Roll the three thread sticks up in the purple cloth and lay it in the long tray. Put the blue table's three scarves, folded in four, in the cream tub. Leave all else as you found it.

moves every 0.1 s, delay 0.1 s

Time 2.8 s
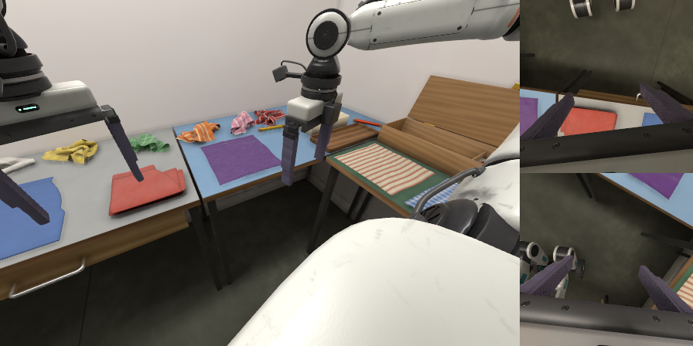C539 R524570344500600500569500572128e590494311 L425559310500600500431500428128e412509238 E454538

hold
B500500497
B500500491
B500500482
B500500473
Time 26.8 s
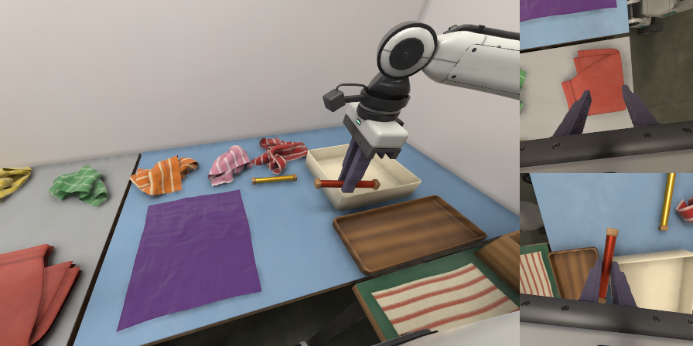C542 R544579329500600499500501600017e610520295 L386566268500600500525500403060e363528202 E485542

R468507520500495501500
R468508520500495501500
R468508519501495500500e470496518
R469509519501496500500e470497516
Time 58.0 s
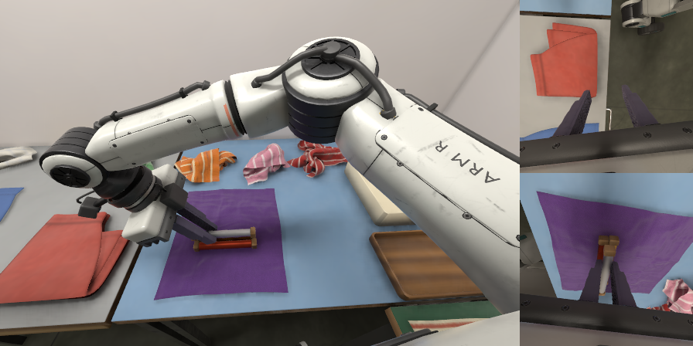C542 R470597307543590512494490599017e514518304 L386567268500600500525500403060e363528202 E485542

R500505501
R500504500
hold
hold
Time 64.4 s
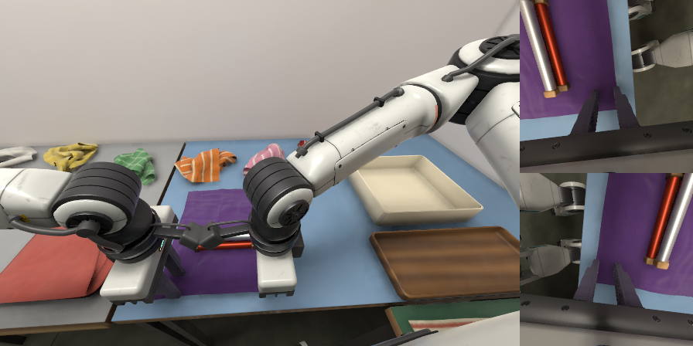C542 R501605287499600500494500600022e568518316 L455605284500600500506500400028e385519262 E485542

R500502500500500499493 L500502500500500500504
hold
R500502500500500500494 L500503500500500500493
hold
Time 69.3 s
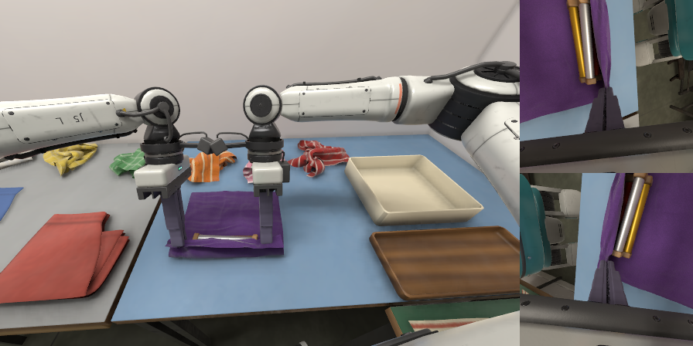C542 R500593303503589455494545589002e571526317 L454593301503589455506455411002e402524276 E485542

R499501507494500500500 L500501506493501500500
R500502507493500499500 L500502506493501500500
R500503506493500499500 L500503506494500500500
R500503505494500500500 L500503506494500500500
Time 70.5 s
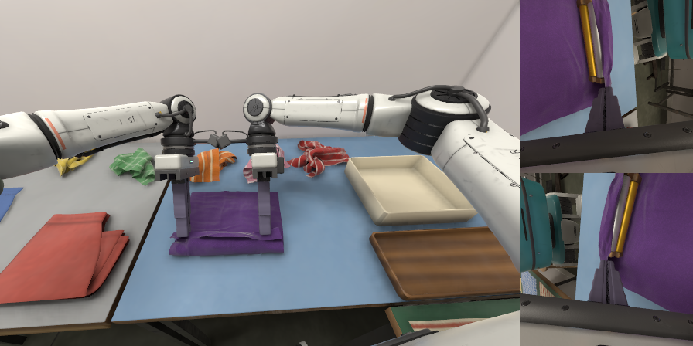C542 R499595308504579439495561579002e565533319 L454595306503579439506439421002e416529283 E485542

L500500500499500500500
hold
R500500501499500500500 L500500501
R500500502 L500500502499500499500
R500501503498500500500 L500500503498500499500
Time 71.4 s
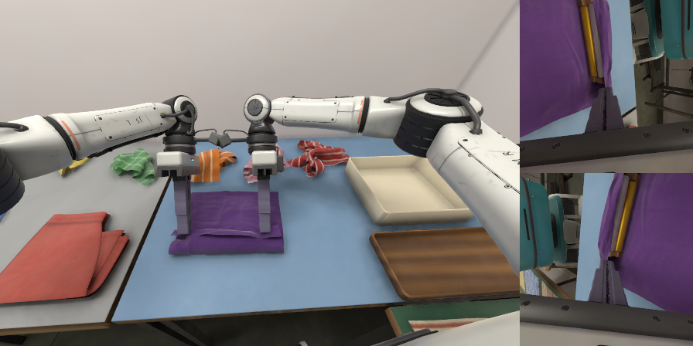C542 R499596309504576436495564576002e563535319 L454595308504576435505435424002e420532285 E485542

R500502505497500500500 L500502505497500500500e520497504
R500502504497500499500 L500502504497500500500e520498504
R499503503498500499500 L500503504498500500500e518497502
R499502503499500500500 L500503503499500500500e516496502
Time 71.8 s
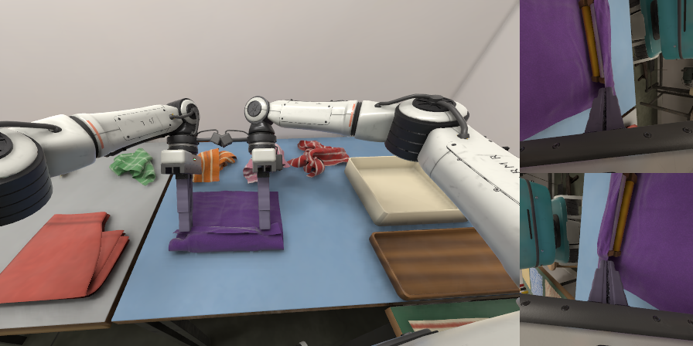C542 R499596312504573432495568573002e560537319 L454596310505572431505431428002e427532286 E485542

R500502502499500500500 L500503503e513496502
Le506497501
L500502501
hold
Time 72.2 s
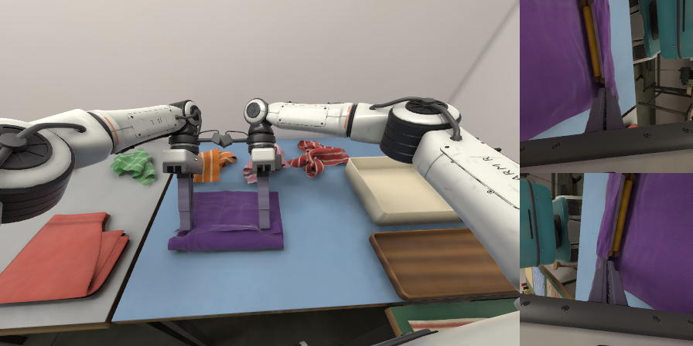C542 R499597312505572431495570572002e559538320 L454597311505572430504430429002e433531287 E485542

hold
L500500500500500500500
hold
hold
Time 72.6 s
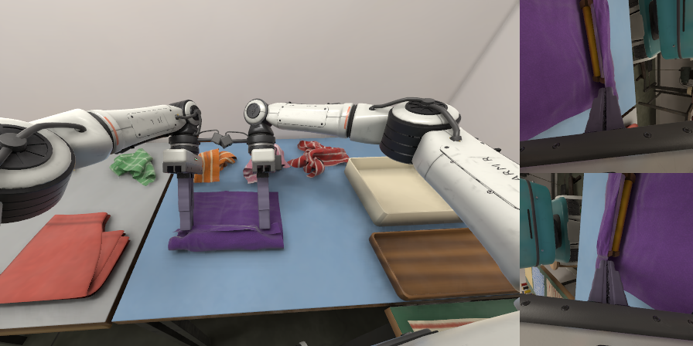C542 R499597312505572431495570572002e559538320 L454597311505572430504430429002e433531287 E485542

hold
L500500500
hold
hold
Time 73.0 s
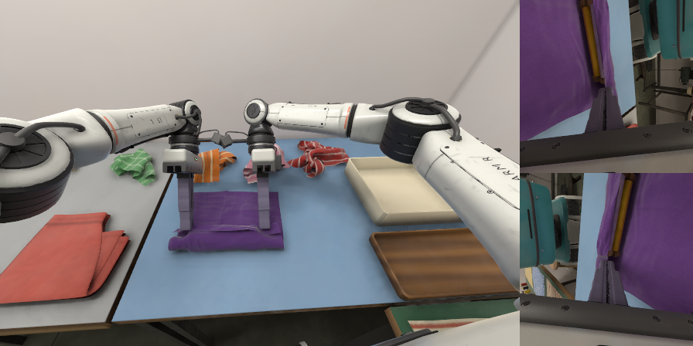C542 R499597312505572431495570572002e559538320 L454596311505572430504430429002e433531287 E485542

hold
R500500501500500500520 L500501500500500500520
hold
hold
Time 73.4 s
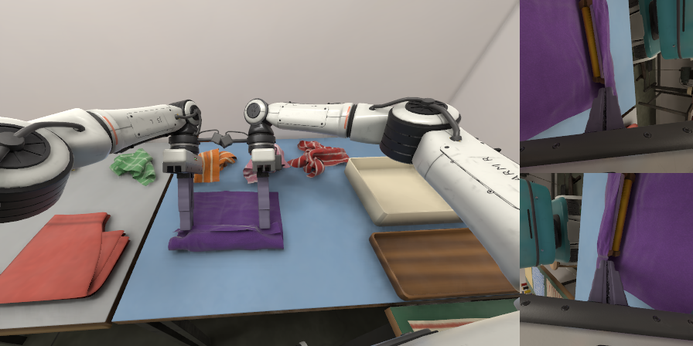C542 R499597313505572431495570572010e559538320 L454597311505572430504430429002e433531287 E485542

hold
hold
hold
hold
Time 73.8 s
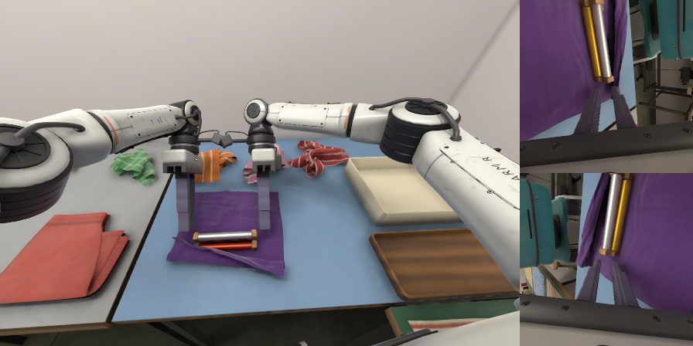C542 R499597312505572431495570572022e559538320 L454597310505572430504430429022e433531287 E485542

hold
hold
hold
hold
hold
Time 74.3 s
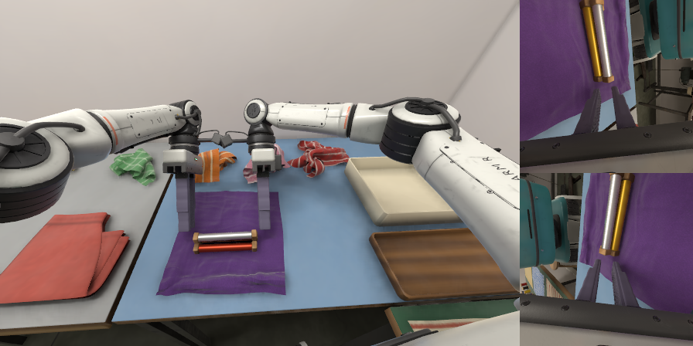C542 R499597312505572431495570572022e559538319 L454597310505572430504430429022e433531287 E485542

hold
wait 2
R500498501502500500536 L499499501502500500506
R500495502504500500500 L498498503504499500500
R500492503507500501500 L497494504507499501500e483485496
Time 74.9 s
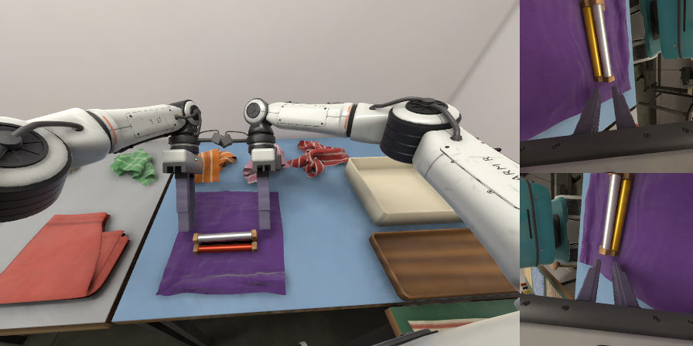C542 R499597313505573432495568573022e560536319 L454596311505573432504432427022e431528286 E485542

R500490504509500501500 L496491504510500501500
R498489503511500501500 L493489501512500501500
R495490501513500501500 L489489497513500501500
R491493498514500501500 L486491491513500500500
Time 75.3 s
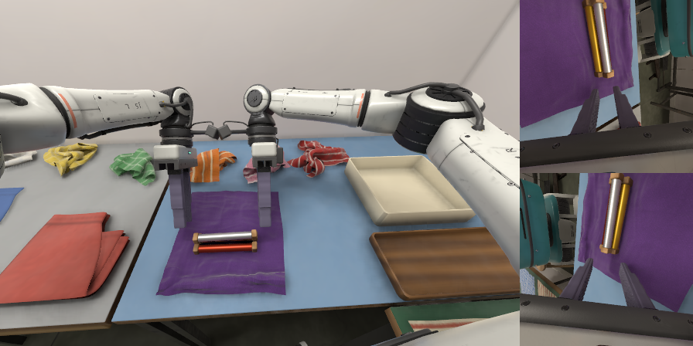C542 R499592314503583444494556583058e564530319 L451592312503583444506444417028e419515281 E485542

R487496496514500501500 L484493486512500500500
R485497494513500501500 L482494483512500501500e461477472
R485497494513500501500e496483498 L482494482512500501500e460482469
R485497494514500501500 L482494482512500500500
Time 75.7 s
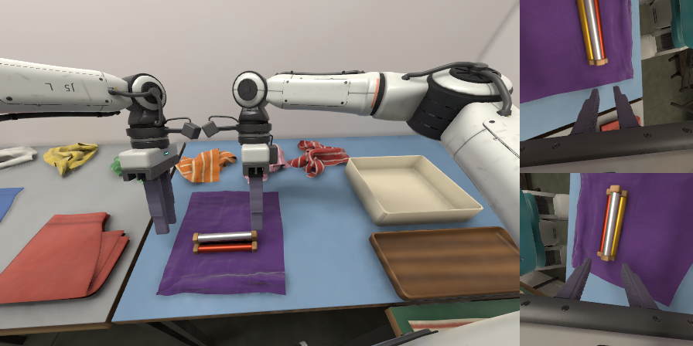C542 R494590312502592461494539592058e564525318 L445590306503591460506460409028e406506272 E485542

R486498494513500501500 L483494482512500500500
R485499494513501501500 L483495480512500501500
R483500493513501500500 L483496479512500501500
R481504493512501500500 L483497476512500501500e469499460
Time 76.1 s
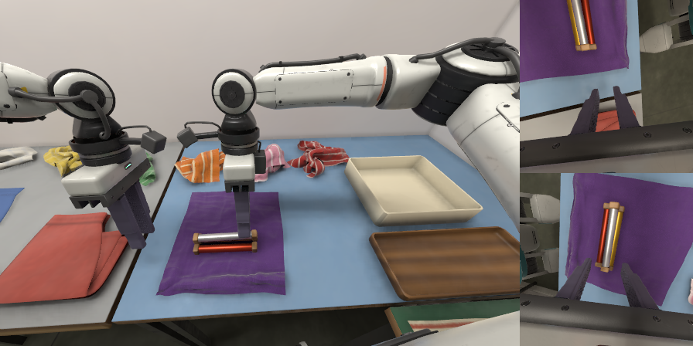C542 R486590309501599484494516598058e559517317 L436587297502598481507481402028e388497252 E485542

R480508493510501501500 L484499475512500501500e469506460
R483512494508501501500 L489500479509500501500
R488514496506500500500 L493499485506500500500
R494515498 L496500492503500500500
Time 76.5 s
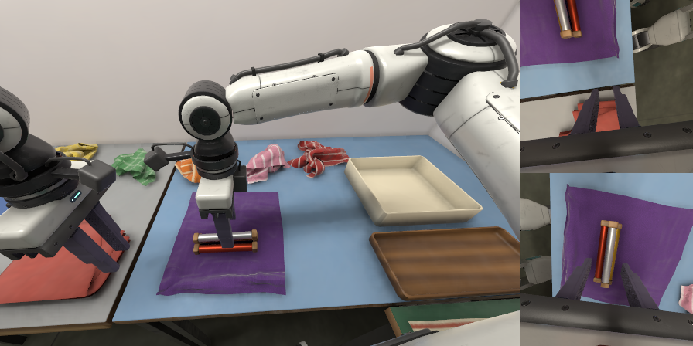C542 R479593307500600497495503600058e553515316 L431586288501600497507497400028e379499239 E485542

R498513500
R500508500500500501500
Re501497499 L500500500
R500500500
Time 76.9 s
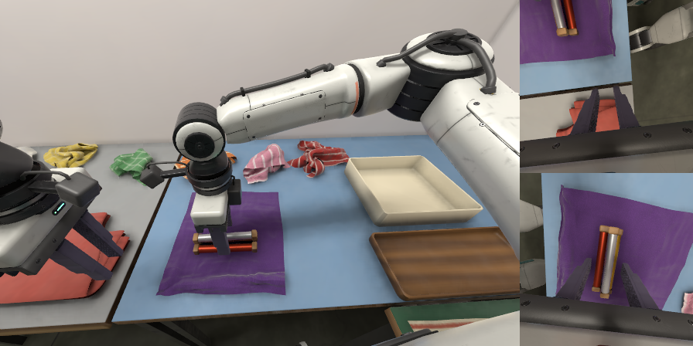C542 R477599306500600500495500600058e550516316 L430586286501600500507500400028e377500235 E485542

hold
hold
R500502500
R500504500
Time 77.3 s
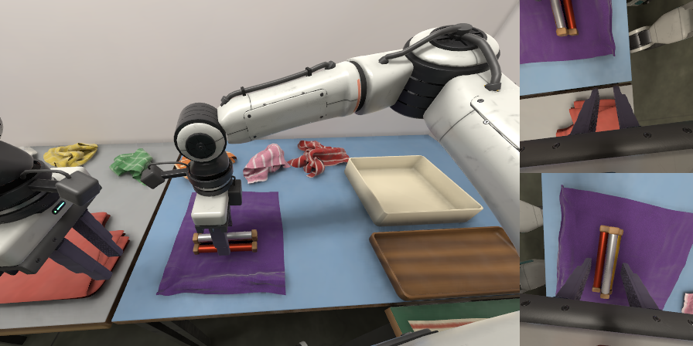C542 R477599306500600500495500600058e550516316 L430586286501600500507500400028e377500235 E485542

R500507500
R500509500
R500510501
R500510501500501500500
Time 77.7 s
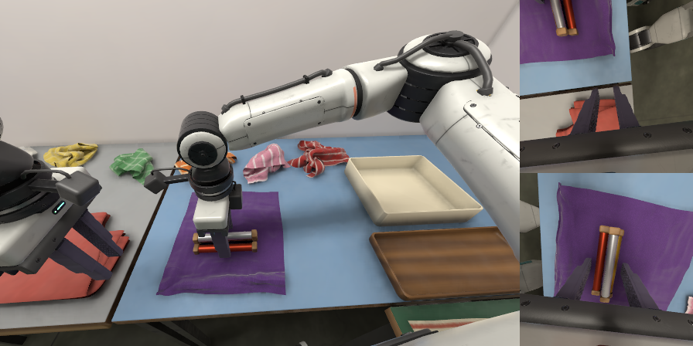C542 R477602306500600500495500600058e550518317 L430586286501600500507500400028e377500235 E485542

R500508500
R500505500
R500503500
hold
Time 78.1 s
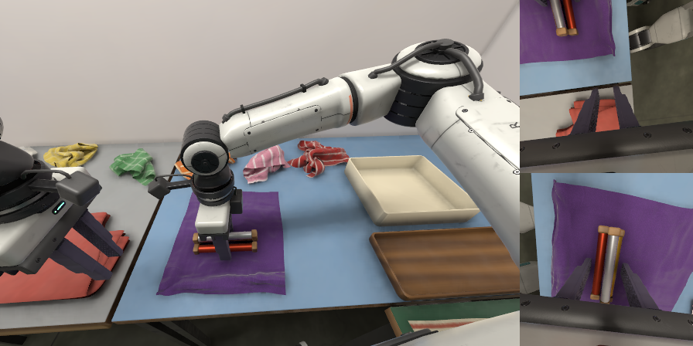C542 R477605306500600500496500600058e549519317 L430586286501600500507500400028e377500235 E485542

hold
hold
R500500500500500500497
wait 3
R500499500500500500497
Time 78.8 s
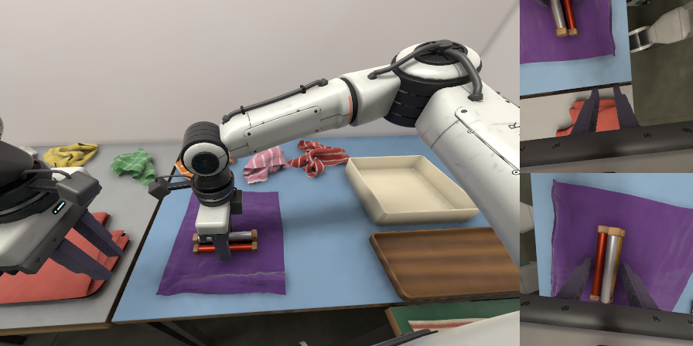C542 R477605306500600500496500600056e549520317 L430586286501600500507500400028e377500235 E485542

hold
R500500501500500500497
hold
R500500500500500500497
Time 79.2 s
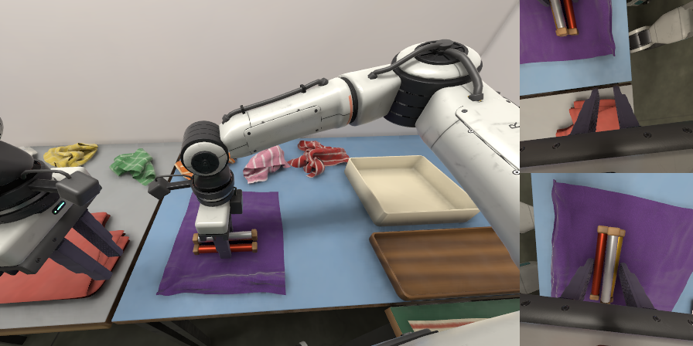C542 R477605307500600500496500600050e549520317 L430586286501600500507500400028e377500235 E485542

hold
R500500500500500500497
hold
R500500500500500500497
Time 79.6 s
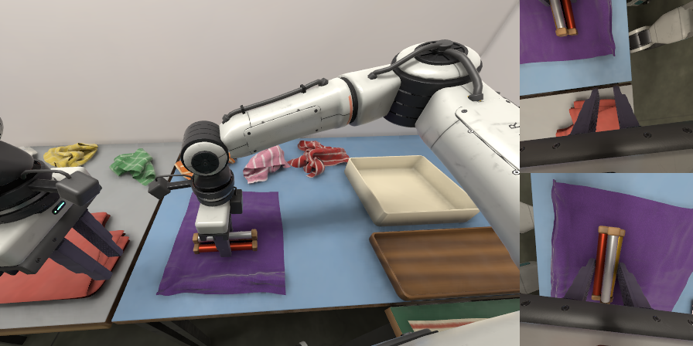C542 R477605306500600500496500600044e549520317 L430586286501600500507500400028e377500235 E485542

hold
R500500500500500500497
hold
R500500500500500500497
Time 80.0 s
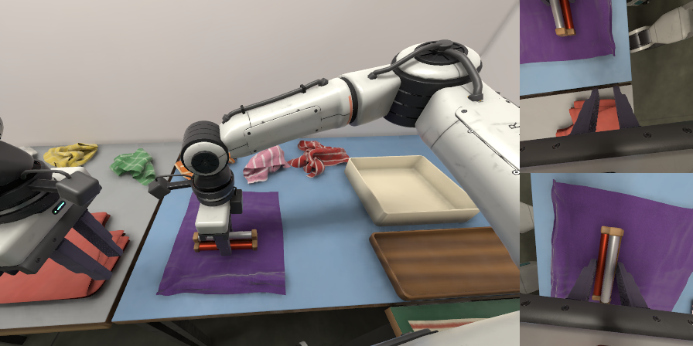C542 R477605306500600500496500600037e549520317 L430586286501600500507500400028e377500235 E485542

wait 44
R500499501
hold
R500498503
R499498505500499500500
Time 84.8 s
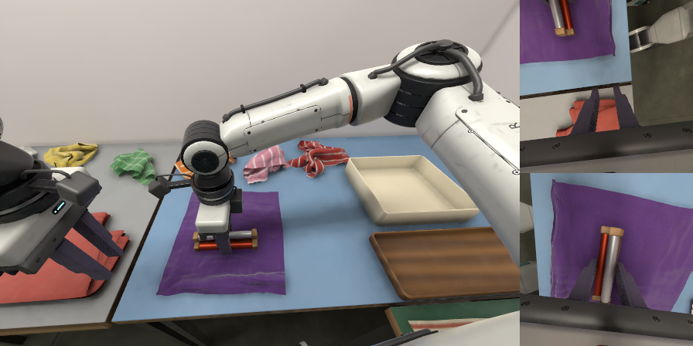C542 R477605307500600500496500600037e550520317 L430586286501600500507500400028e377500235 E485542

R499498506
R500499506
R500500507
R500500508
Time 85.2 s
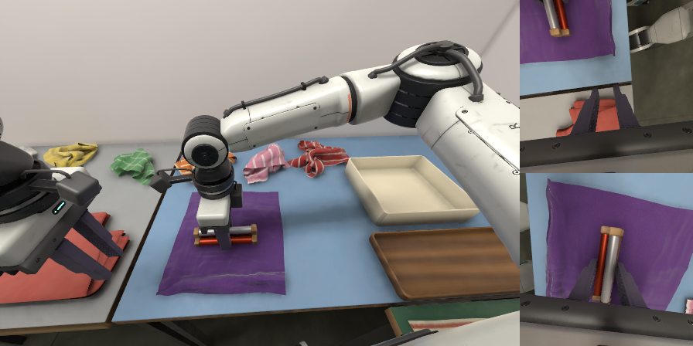C542 R477604310500600500495500600037e550520317 L430586286501600500507500400028e377500235 E485542

R500500507
R500500507
R500500507
R500500507
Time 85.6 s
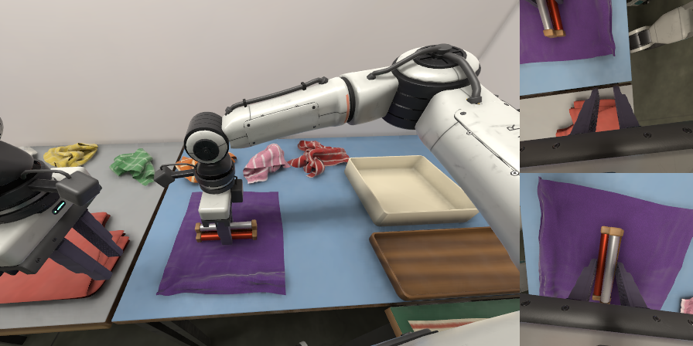C542 R477604313500600500495500600037e550521317 L430586286501600500507500400028e377500235 E485542

R500500506
R500501505
R500502504
hold
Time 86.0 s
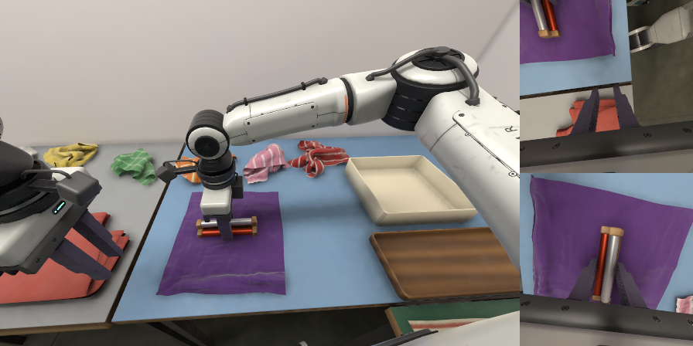C542 R477605316500600500495500600037e550522318 L430586286501600500507500400028e377500235 E485542

R500501501
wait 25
R500501500500500500508
hold
hold
hold
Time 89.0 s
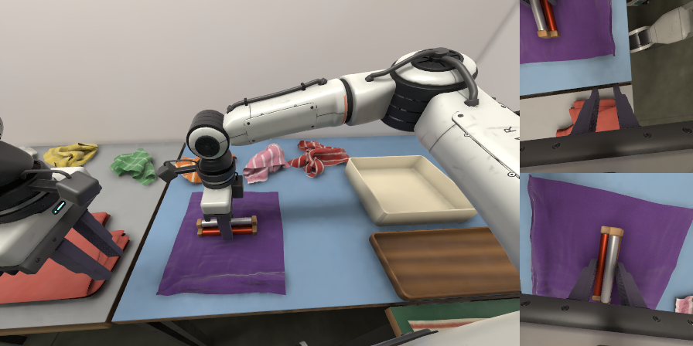C542 R477605316500600500495500600044e550522318 L430586286501600500507500400028e377500236 E485542

hold
hold
R500494500
R500487500
R500481499e500486497
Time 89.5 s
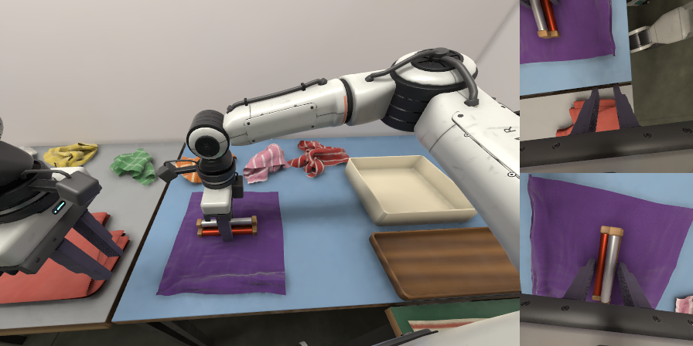C542 R477604316500600500495500600045e550521318 L430586286501600500507500400028e377500235 E485542

R502477497e502484496 L501500500
R508479491501500499500 L503502499
R514483485 L505502499
R520490480500500500500 L507503499
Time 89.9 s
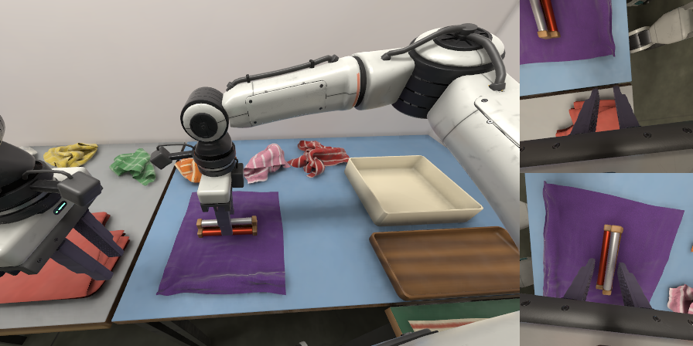C542 R479595314500600500495500600045e552515316 L430586286501600500507500400028e377500236 E485542

R525496475 L509504499
R526498473 L510504499
R526499472499499500500 L510504498501501501500
R524501474e518495496 L511506498
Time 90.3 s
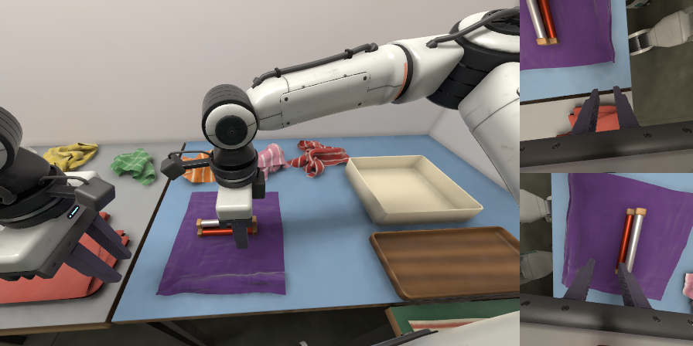C542 R490592302500600501495499600045e564512315 L434588285500600500507500400028e380498239 E485542

R522504476 L515509499
R518509478 L520514499
R514514482 L524518499e517497523
R511516485 L524520498e518497524
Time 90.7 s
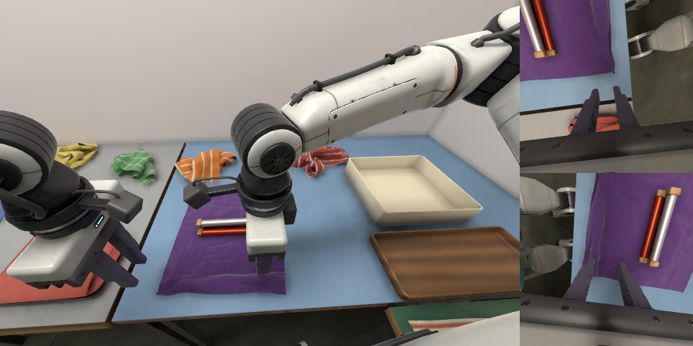C542 R499595292500600501494499600045e569512314 L442593285499600500506501400028e386497248 E485542

R508514487 L521518498e517500522
R505511490 L516514499
R504508494 L512509500500500499500
R502504497 L506504500
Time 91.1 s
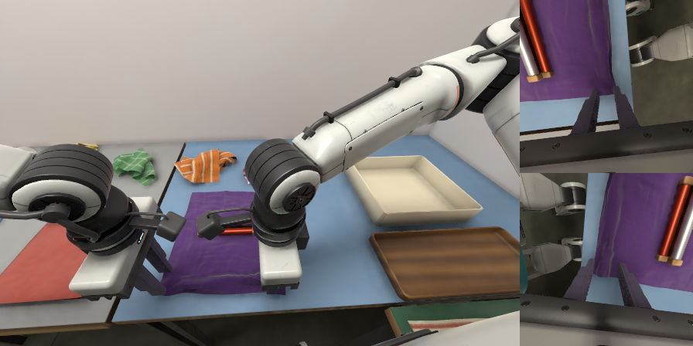C542 R503601287500600500494500600045e569514315 L451601284499600500506500400028e392498256 E485542

L502501500
hold
hold
R500501500500499500497 L500501500500500500497
R500503499 L500503500500500500497
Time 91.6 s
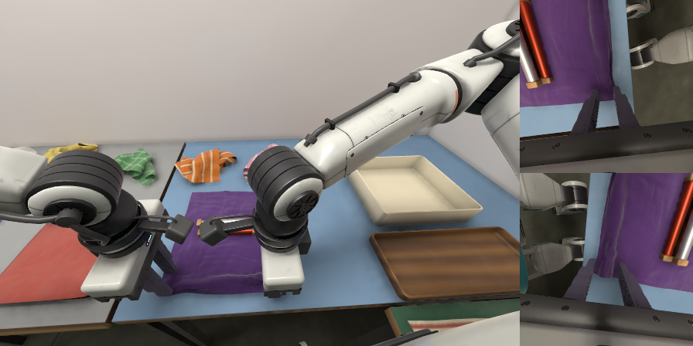C542 R503601286500600500494500600045e569514315 L452601284500600500506500400028e392498256 E485542

R499504499 L500505501
R499505499 L500505501
R499506499500500500497 L500506501
R499506499 L500506501
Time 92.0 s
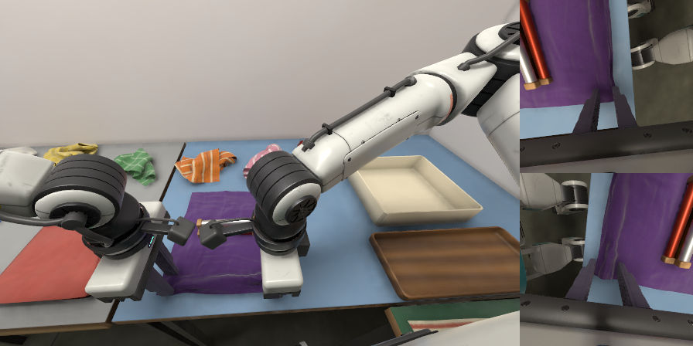C542 R503603286500600500493500600042e568515315 L452603285500600500506500400025e392499257 E485542

R500505500500500500497 L500504500
R500503500 L500503500
R500501500500500500497
hold
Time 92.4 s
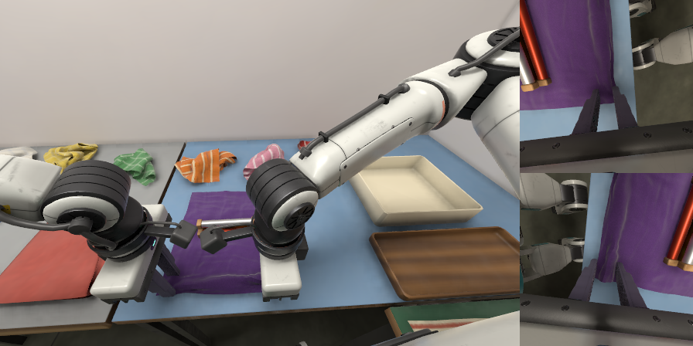C542 R502605286500600500493500600033e568516316 L452605285500600500506500400025e392500258 E485542

R500500500500500500497
hold
R500501500500500500497
L500501500
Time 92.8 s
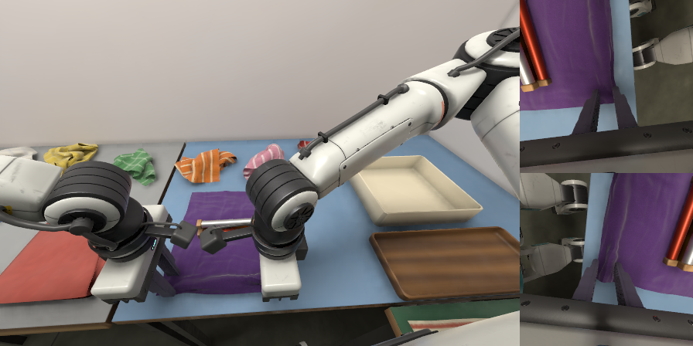C542 R502605286500600500493500600030e568516316 L452605285500600500506500400025e392500258 E485542

R500501500500500500497 L500502500
L500502500
R500501500 L500502500
hold
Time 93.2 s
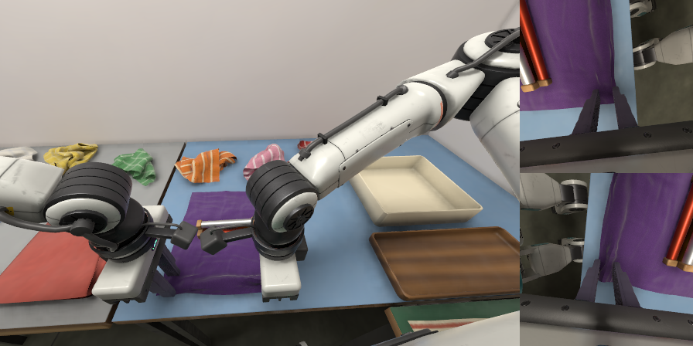C542 R502606286500600500493500600024e567517316 L452606285500600500506500400025e393500259 E485542

R500501500
hold
R500501500500500500503
hold
hold
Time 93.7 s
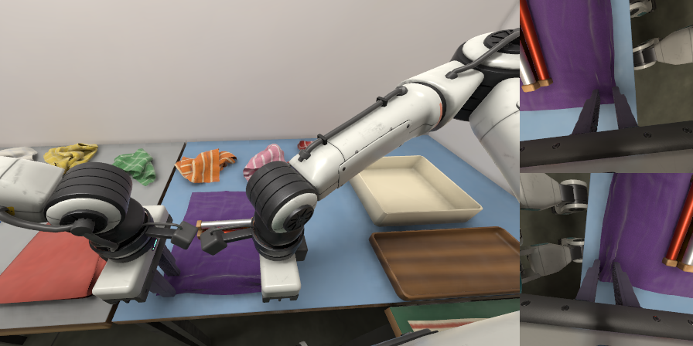C542 R502606286500600500493500600027e567517316 L452606285500600500506500400025e392500259 E485542

R500501500500500500497
hold
hold
L500503500500499500497
R500501501500500500497
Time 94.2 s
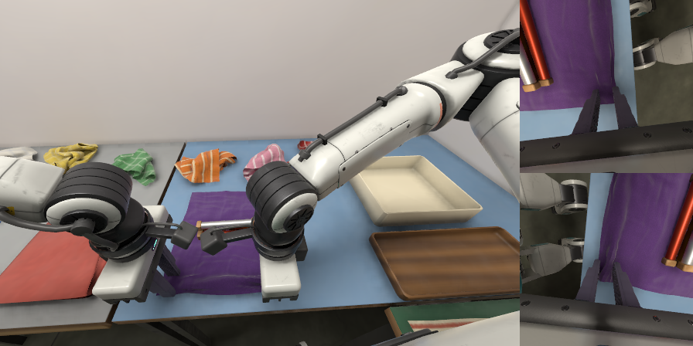C542 R502606286500600500493500600024e567517316 L452606285500600500506500400025e392500259 E485542

R500502501 L500502500
R500502500500500500497
hold
R500501500500500500497 L500502500500500500497
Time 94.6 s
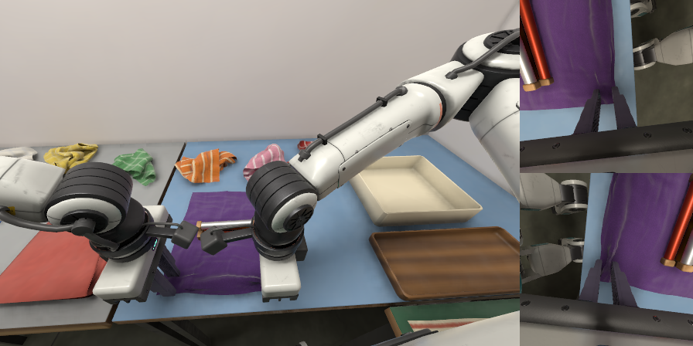C542 R502606286500600500493500600018e567517316 L452606285500600500507500400022e393500259 E485542

hold
R500502501500500500497 L500502500500500500497
hold
R501502501500500499497 L500503500500500500497
